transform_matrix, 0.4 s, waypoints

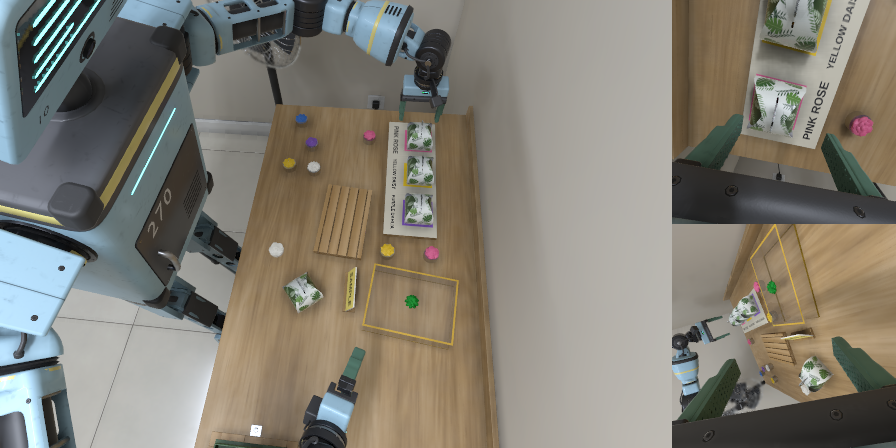R 472 -242 987, 17 80 -57, -11 -56 -82, 100. L 544 465 918, 0 -1 -100, -100 -8 0, 86. Base. Camera 482 -328 1735, -11 46 -88, 98 18 -3
right matrix: 0.978 -0.111 0.174 0.472 -0.206 -0.563 0.800 -0.242 0.009 -0.819 -0.574 0.987; gripper: 0.100
left matrix: 0.083 -0.997 0.005 0.544 -0.996 -0.083 -0.008 0.465 0.009 -0.004 -1.000 0.918; gripper: 0.086
base: 0.000 0.000 0.000

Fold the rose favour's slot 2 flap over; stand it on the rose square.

right matrix: 0.978 -0.111 0.174 0.472 -0.206 -0.564 0.800 -0.242 0.009 -0.818 -0.575 0.987
left matrix: 0.083 -0.997 0.006 0.474 -0.997 -0.083 -0.008 0.466 0.008 -0.006 -1.000 0.960
